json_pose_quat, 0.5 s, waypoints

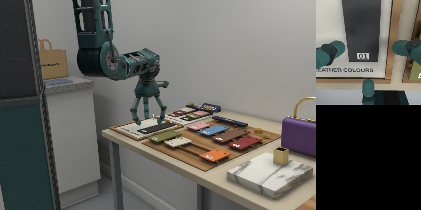R 272 268 857, 0 3 -100, -14 -99 -3, 70, tips 0 -43 153, 38 22 152, -37 21 152. Base. Camera 4 -830 1193, 26 93 -24, 96 -28 -4
{"arm": {"position": [0.272, 0.268, 0.857], "rotation": [0.013, -0.997, 0.070, 0.003], "gripper": 0.070, "thumb": [0.000, -0.043, 0.153], "index": [0.038, 0.022, 0.152], "middle": [-0.037, 0.021, 0.152]}, "base": [0.000, 0.000, 0.000]}

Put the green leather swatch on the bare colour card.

{"arm": {"position": [0.279, 0.173, 0.865], "rotation": [0.050, -0.995, 0.068, -0.045], "gripper": 0.071, "thumb": [0.000, -0.044, 0.153], "middle": [-0.037, 0.022, 0.152]}}
